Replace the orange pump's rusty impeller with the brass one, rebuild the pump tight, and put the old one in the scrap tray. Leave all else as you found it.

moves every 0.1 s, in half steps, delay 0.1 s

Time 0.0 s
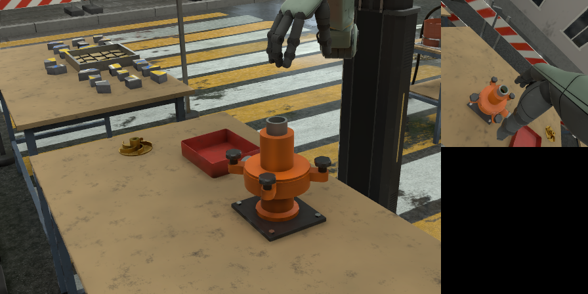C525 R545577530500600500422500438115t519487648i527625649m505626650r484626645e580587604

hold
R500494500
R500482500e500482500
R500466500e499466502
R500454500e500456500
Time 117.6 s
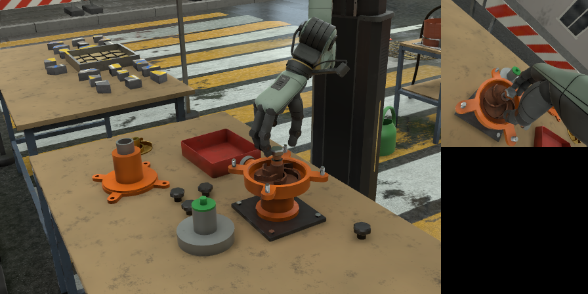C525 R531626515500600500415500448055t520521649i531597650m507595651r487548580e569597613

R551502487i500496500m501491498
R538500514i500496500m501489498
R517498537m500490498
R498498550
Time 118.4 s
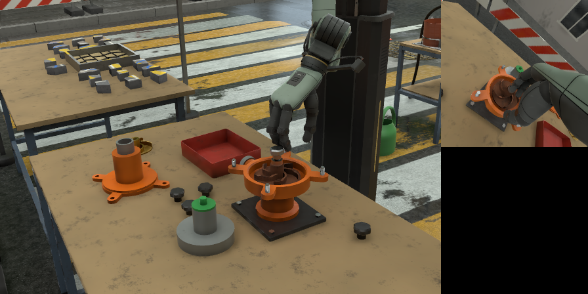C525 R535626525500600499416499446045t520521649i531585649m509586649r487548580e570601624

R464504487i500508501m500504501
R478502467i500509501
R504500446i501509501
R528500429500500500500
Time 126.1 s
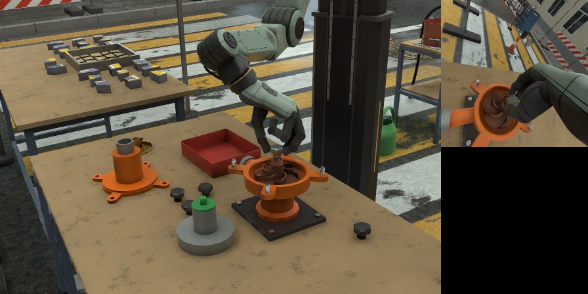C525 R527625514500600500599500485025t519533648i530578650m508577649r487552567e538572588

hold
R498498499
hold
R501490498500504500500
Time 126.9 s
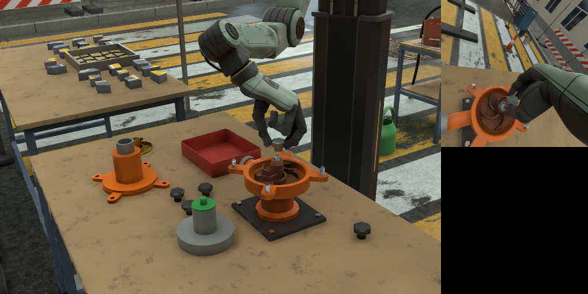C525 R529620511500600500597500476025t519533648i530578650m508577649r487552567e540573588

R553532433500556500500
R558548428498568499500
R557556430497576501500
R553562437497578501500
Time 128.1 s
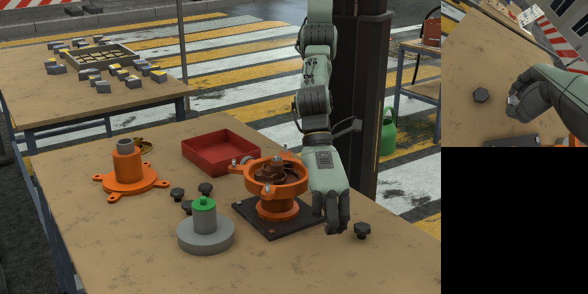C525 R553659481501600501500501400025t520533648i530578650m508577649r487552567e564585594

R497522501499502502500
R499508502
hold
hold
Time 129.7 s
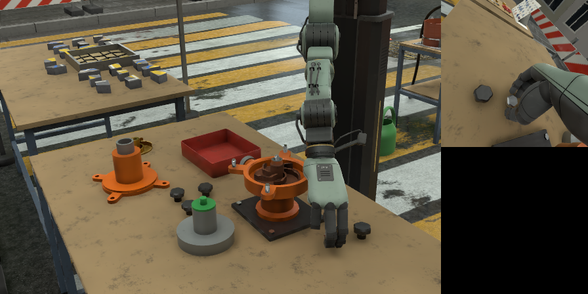C525 R553662481500600500496500400038t519527648i530585650m508584649r487549576e564586594

R496424505r500500503
R490416511r500500502
R484416519500502500500
R477418529
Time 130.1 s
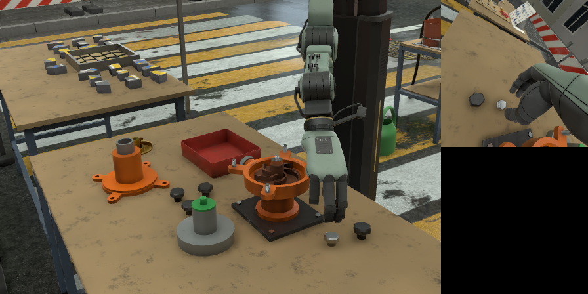C525 R551644483500600499495499400039t519527648i530585650m508585649r487549579e564589598

R470422539m500501501
R462426546
R455432556503502499500
R449438562
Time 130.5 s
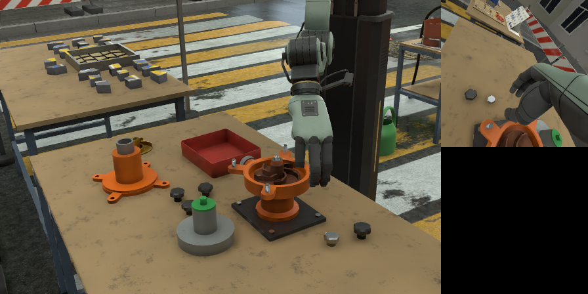C525 R543628493500600499494499400040t519527648i530585650m508586650r487549580e562592605

R446444569
R444456568
R449472564503502499500
R457496552
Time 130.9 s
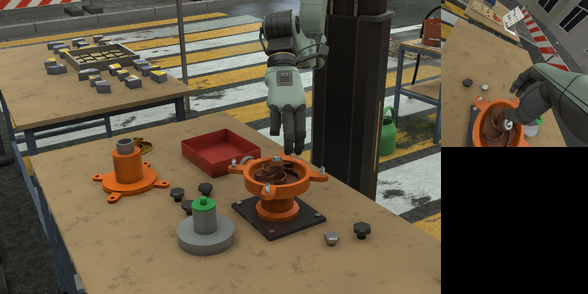C525 R532618508500600499493499400040t519527648i530585650m508586650r487549580e558595612

R468522538
R480544522
R493560510
R498558504
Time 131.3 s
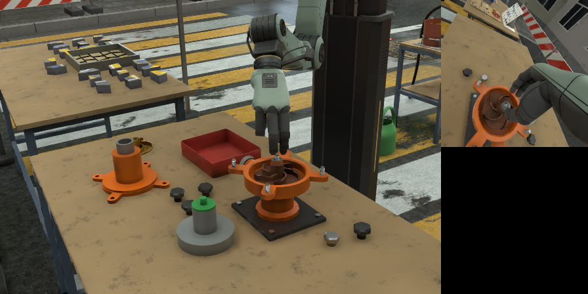C525 R527626513500600500493500400040t519527648i530585650m508586650r487549580e558598617

R499544502
R500524500
R500510500
hold
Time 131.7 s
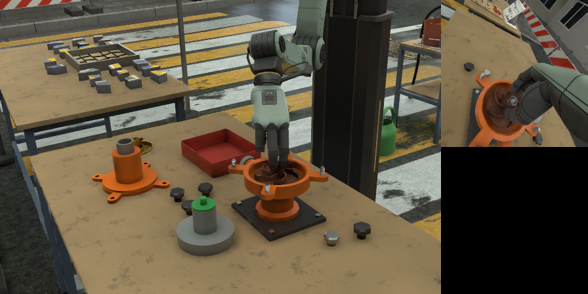C525 R527633514500600500493500400040t519527648i530585650m508586650r487549580e559598619

hold
Rm500499500
Rt500503500i500496500m500495500
Rt500507500i500493500m500492500
Rt500510500i500490500m500490500
Rt500510500i500490500m500494500
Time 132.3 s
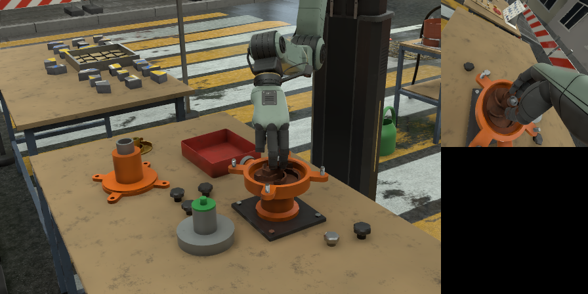C525 R527633514500600500493500400033t520529648i530582650m508582650r487549580e559598619

Rt500508500i500495500m500494500
Rt500498500i501500500m500499499
Rt501503498i500498499m500496498r500500499
Rt501508497i499496498m500494497r500500496
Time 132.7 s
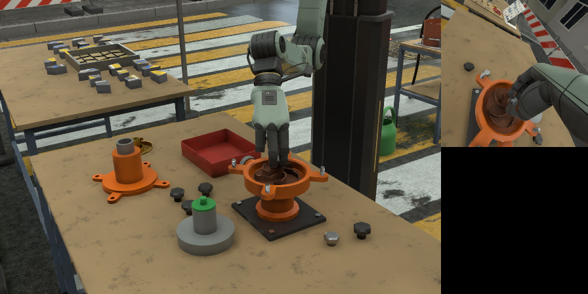C525 R527633514500600500493500400021t519535649i531575650m508576650r487549580e559598619

Rt500506499i499497499m500496499
Rt500505499r500500496
R500486500t500506498m500496498r500500497
R500468500t501508498i499497499m499495498r500500497
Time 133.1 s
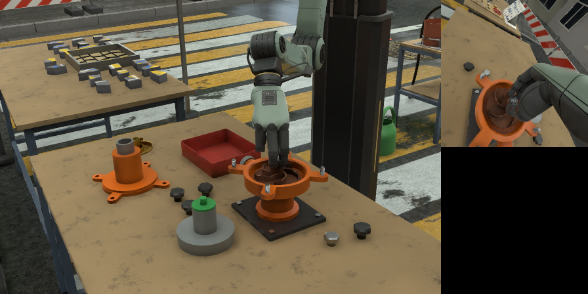C525 R527633514500600500493500400019t520536648i531574649m508575650r487549575e559598619

R504456502500502500500r500500497
R508452506500504500500i500495499m500494498r500501497
R524462514500510500500t500508498r500501497
R544482524500514500500r500501497
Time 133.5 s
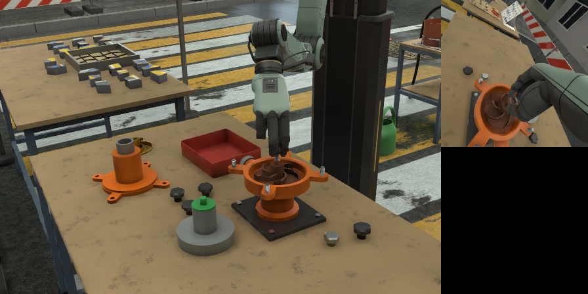C525 R528624514500600500491500400018t520537648i530574649m508574649r487549572e559598618

R566504534500520500500t500510498i499496499r500501497
R578518541502526501500t501511497m499494498
R580530541502530501500t501513496i499495498m499493497r500502499
R575538539500530500500
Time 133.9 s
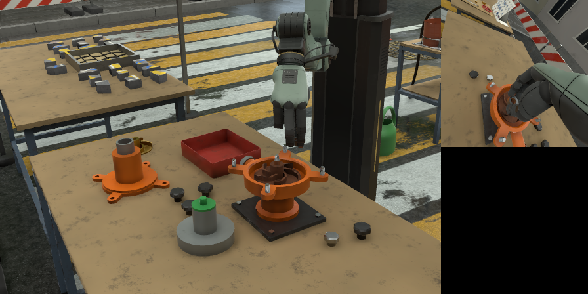C525 R543625522499600500473500404017t520537648i531573650m508574650r487551568e569603630

R565548536501530498500i499493498m500492497
R556556532501530498500t501513497
R548568526500530500500
R539578519500530500500
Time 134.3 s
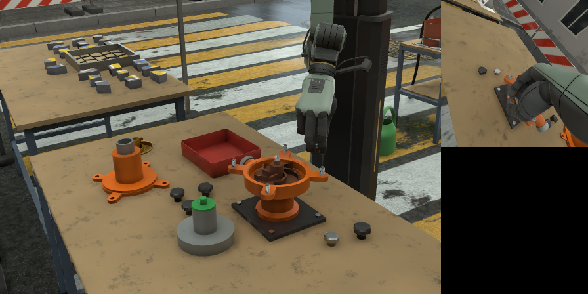C525 R557636530500600500451500413017t520537648i531572649m508574650r487552568e574605641

R531584515501530498500
R522590511501528498500
R513584506500524500500
R505574503500518500500
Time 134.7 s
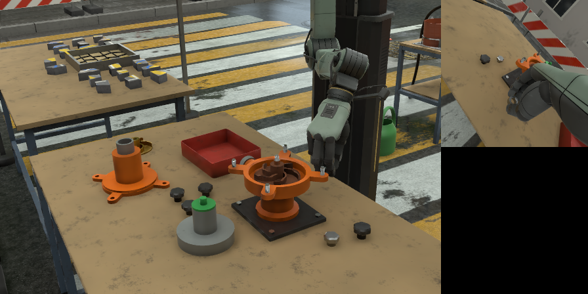C525 R563655533500600501433500425017t519537648i531572649m508574650r487552568e576605644

R502556501498510499500
R502538501
R502520501i499495499
R500508500500500500500t500509498i499497499m500495499
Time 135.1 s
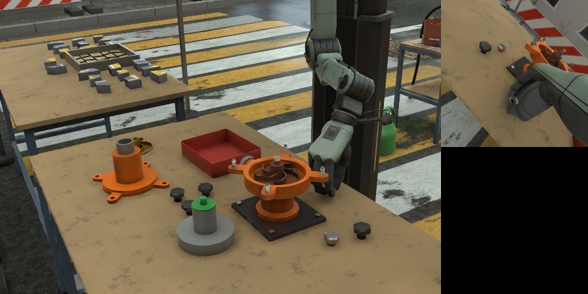C525 R564666533500600500429500430017t519537648i531572649m508574650r487552568e576605643

hold
Rm500494498
Rt501508498m500495498
Rt500504499i500498500m500498499
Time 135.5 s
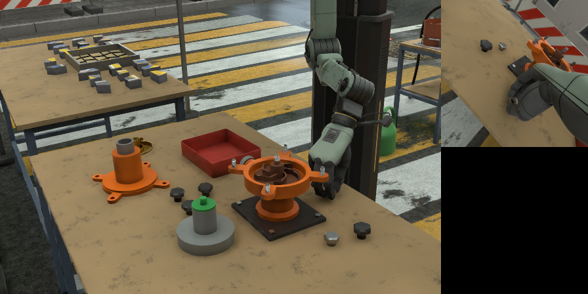C525 R563667533500600500429500430017t519537648i531573650m508574650r487552568e576605643

Rt500500499i500501500m500501500
Rt500499500
Ri500501500m500501500
Rt500499500i500501500m500501500
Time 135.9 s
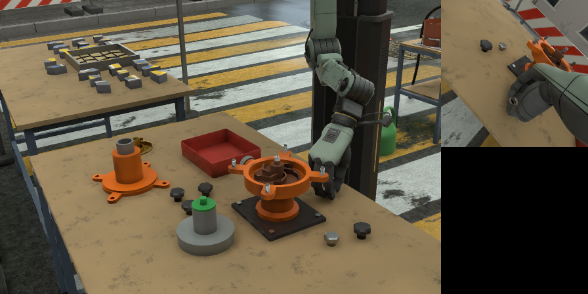C525 R563667533500600500429500430020t519535648i531574650m508575650r487552568e576605643

Rt500499500i500502500m500502500
Rt500494500i500507500m500507500r500499502
Rt500492500i500510500m500510500r500498506
Ri500509500r500499506
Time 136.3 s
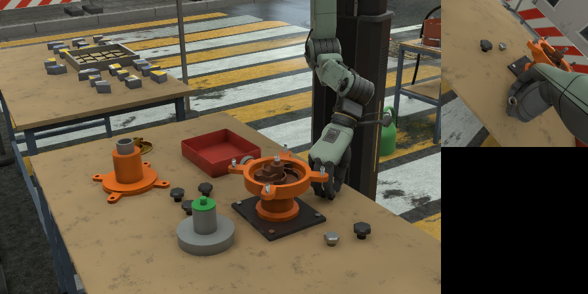C525 R563667533500600500429500430028t519532648i531578650m508580650r487551569e576605643

Rr500499507
Rr500499506
Rr500498505
hold
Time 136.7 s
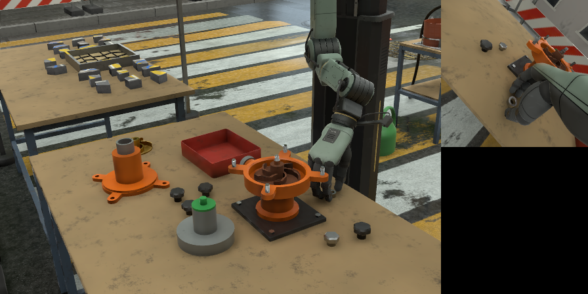C525 R563667533500600500429500430040t519527648i531585650m508586650r487550577e576605643

hold
R499480502t501499500i500501500m500501500
R499456502t501496500i500504500m500504500
R496432498500502500500
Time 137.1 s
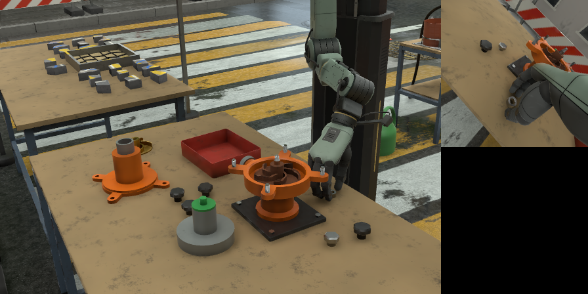C525 R563663533500600500429500430041t519526648i531586650m508587650r487548579e576605644

R493416496
R488406492
R481406489502502501500
R472414484502504501500
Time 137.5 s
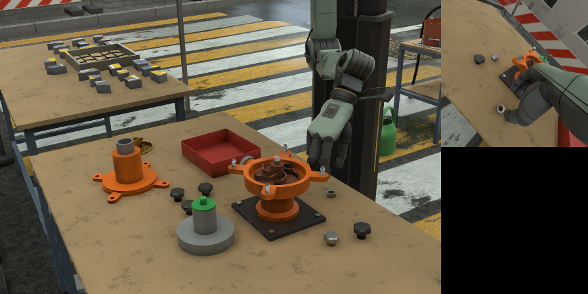C525 R561645532500600499428500431048t520523648i531589650m508590650r487548579e576605640

R461420479
R449428473500502500500
R436438466500502500500
R425450458500504500500
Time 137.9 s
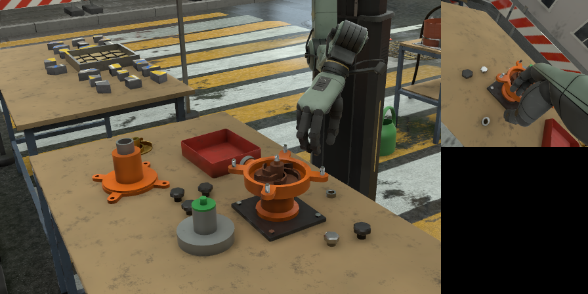C525 R552628527500600500426500432048t520523648i531589650m508590650r487548579e574603629

R419462456
R422476459
R431492464502502501500
R447512472
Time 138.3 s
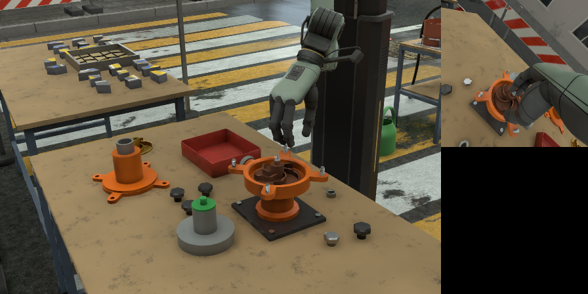C525 R535621518501600500425501433048t520523648i531589650m508590650r487548579e568599617

R461530479499502502500
R477550489
R489560495
R498554499
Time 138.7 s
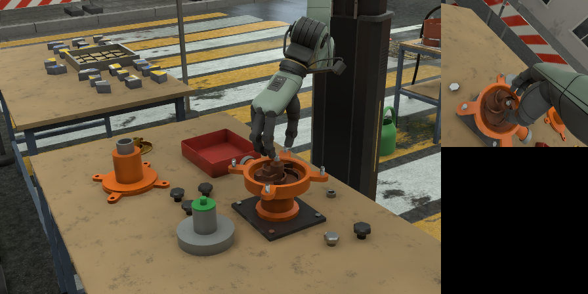C525 R527629514500600501425501434048t520523648i531589650m508590650r487548579e566598616

R500540500
R502522501
hold
hold
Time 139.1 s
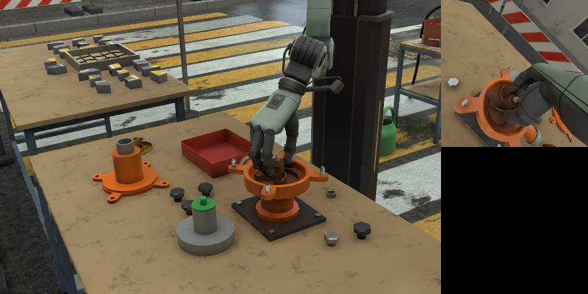C525 R527636513500600501425500434048t520523648i531589650m508590650r487548579e566599618

R500500500
Rt500502500i500498500m500498499
Rt500506500i500495500m500494499
Rt500509500i500492500m500491500
Rt500511500i500490500m500489500
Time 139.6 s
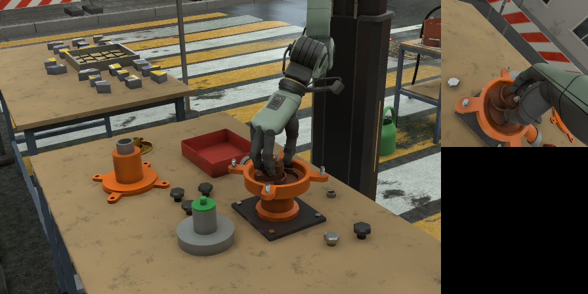C525 R527636513500600500425500434038t520528648i531585650m508584649r487548579e567599618

Rt500510500i500489500m500489500
Rt500509500i500495500m500495500
Rt500497500i499495500m500501500
Rt500505498i499497499m500496498
Rt501517495i498491497m499490496r500500497
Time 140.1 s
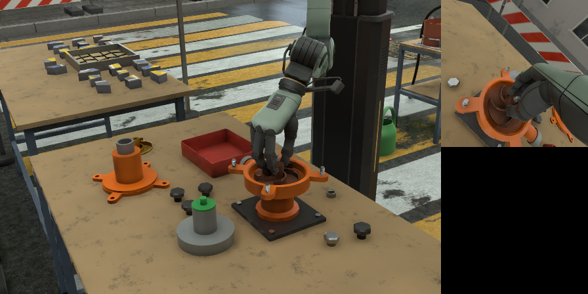C525 R527636513500600500425500434026t520533649i531576650m508578650r487548579e567599618

Rt502523493i498490496m499488495r500500496
R502496501m499490496
R500480500i499490497m500490496r500500497
R500456500t502522493i499489497m500489496r500500497
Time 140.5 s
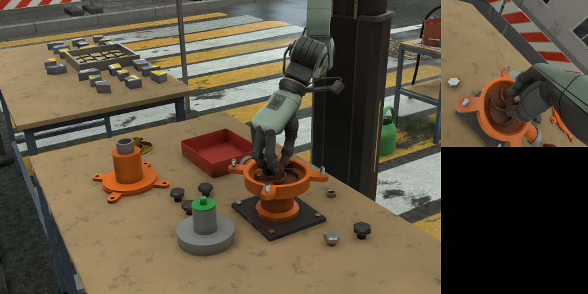C525 R527635514500600501425500434022t520535648i531576650m508577649r487548575e567599618

R500426500t502525492i498487496m500487495r500500497
R499406502t503528490i498486495m499486494r500501497
R496408509500496500500t503530490i497485495m499485494r500501497
R492428521500490500500r500501497
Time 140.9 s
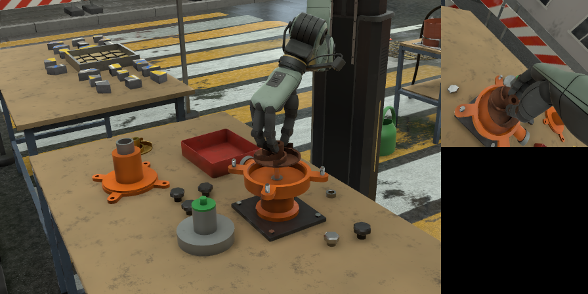C525 R527618514500600500425500434022t520535648i531575650m508576650r487549571e565597614

R482454542500484500500r500501497
R472478562500482500500
R466502579500478500500
R463518589500474500500r500502499
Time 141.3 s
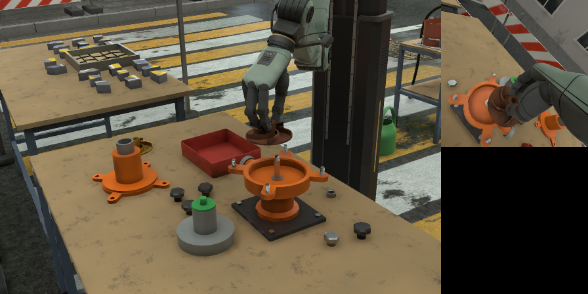C525 R521613527500600500435500424022t520535648i530576650m508577650r487550568e563600622

R461532592500470500500
R461538592501468498500
R459540592503468499500
R459540592502466501500
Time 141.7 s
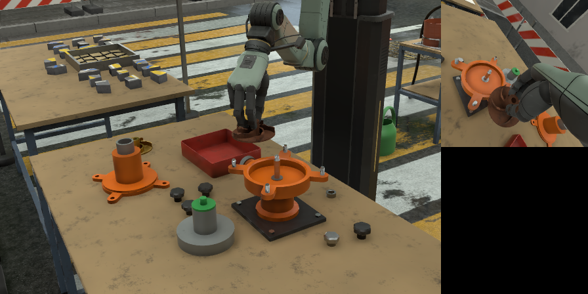C525 R513622547500600500455500410022t520535648i530576650m508577650r487552567e565604639

R461542592500466500500
R461540592500466500500
R461540592502466501500
R460540590502468501500
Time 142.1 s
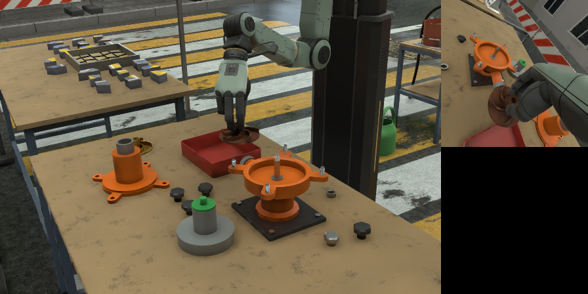C525 R504632567500600499480499402022t520535648i530576650m508577650r487552567e568606648

R462542591502470501500
R463540589502472501500
R465536581502476501500
R468530569502480501500
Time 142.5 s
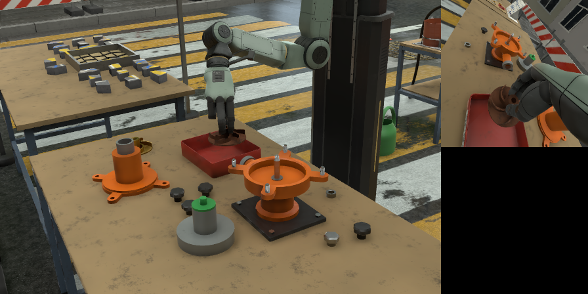C525 R496641586500600499501499400022t520535648i530576650m508577650r487552567e567606650

R476522553502486501500t502529489i498485495
R485514535503492499500
R494504517
R500498504502498501500
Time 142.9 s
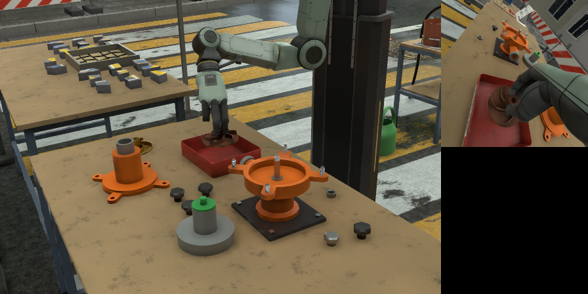C525 R492645595501600499509499400021t520536648i531576650m508577650r487552567e564605651

hold
R500496500502500501500
hold
hold
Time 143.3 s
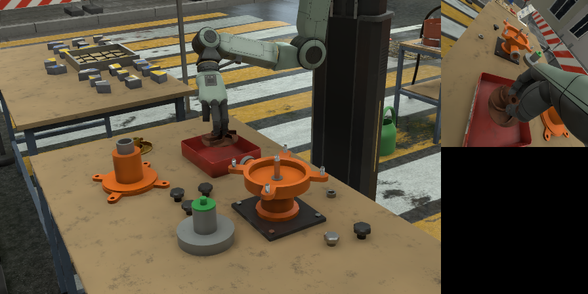C525 R492645595500600500509500400021t520536648i531576650m508577650r487552567e564605651

R495506496
R493516492
R496528494
R499536497
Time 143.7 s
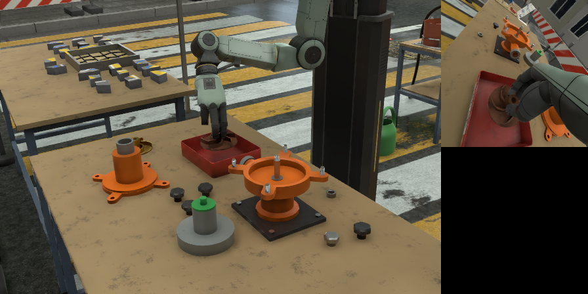C525 R491648594500600500509500400021t520536648i531576650m508577650r487552567e564605650

R502542501
R501542503
R499534502
R500522500
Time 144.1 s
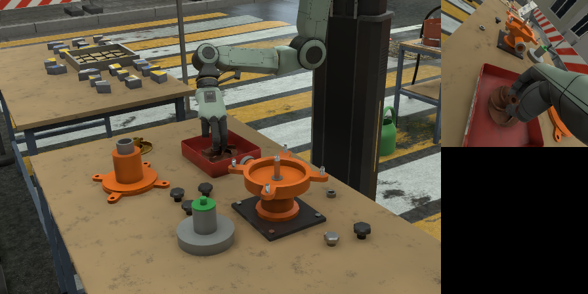C525 R491658594500600500509500400021t520536648i531576650m508577650r487552567e564605651

R500510500
hold
hold
hold
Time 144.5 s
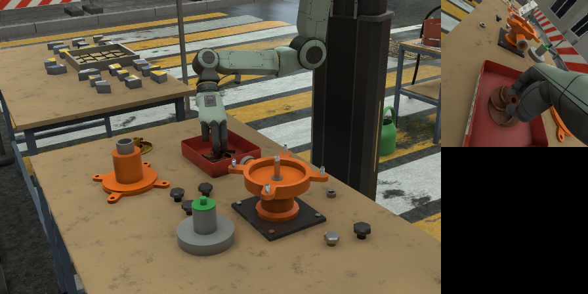C525 R491661594500600500509500400021t520536648i531576650m508577650r487552567e565605651

R500502500t501522493i498488496m499488495
Rt500507498i500496499m500496498
R500502500t500499500i500501500m500501500
hold
Ri500501500m500501500
Rt500500499i500501500m500501500
